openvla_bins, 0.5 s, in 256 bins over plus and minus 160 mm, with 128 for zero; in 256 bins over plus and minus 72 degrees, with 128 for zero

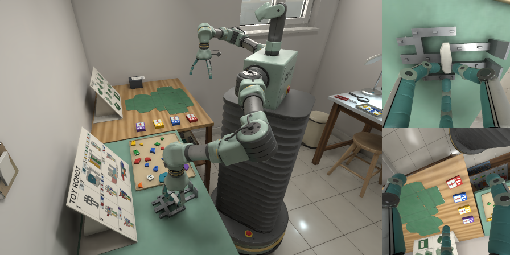R 79 -343 1357, 2 85 53, -55 45 -70, 142, tips 0 -82 147, 71 41 147, -71 41 147. L -57 286 871, -2 83 56, 51 -47 72, 27, tips 0 21 146, 19 -11 147, -19 -11 147. Base. Camera 748, -1 -84 -54

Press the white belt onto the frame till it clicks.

128 128 128 128 128 128 255 128 128 128 128 128 128 128 128 128 125 126 132 126 129 127 18 128 122 128 121 132 128 135 132 128 128 128 128
